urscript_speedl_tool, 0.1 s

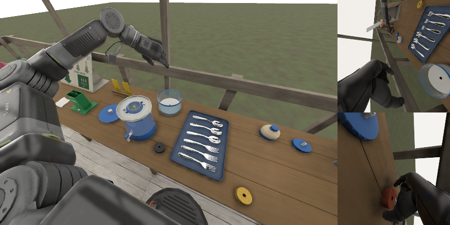R 842 551 181, 62 77 -16, 26 0 97, 48, tips 16 4 124, 15 90 125, 6 44 74, -10 40 66, -21 39 60. L -49 244 517, 27 80 54, -90 0 44, 45, tips 15 -6 125, 15 -87 126, 6 -44 74, -10 -41 65, -22 -39 60. Base. Head 24 45. Camera 575, -2 75 67, 100 3 0

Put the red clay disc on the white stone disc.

speedl(in_tool([-0.002, 0.000, 0.008, 0.03, -0.03, 0.03]), a=5) # right
rq_move(127) # right
set_thumb([0.000, 0.000, 0.000]) # right
set_index([0.000, 0.000, 0.000]) # right
set_middle([0.000, 0.000, 0.000]) # right
set_ring([0.000, 0.000, 0.000]) # right
set_little([0.000, 0.000, 0.000]) # right
speedl(in_tool([0.000, 0.000, 0.000, 0.00, 0.00, 0.00]), a=5) # left
rq_move(137) # left
set_thumb([0.000, 0.000, 0.000]) # left
set_index([0.000, 0.000, 0.000]) # left
set_middle([0.000, 0.000, 0.000]) # left
set_ring([0.000, 0.000, 0.000]) # left
set_little([0.000, 0.000, 0.000]) # left
set_base([0.000, 0.000, 0.00])
set_head([0.00, 0.00])
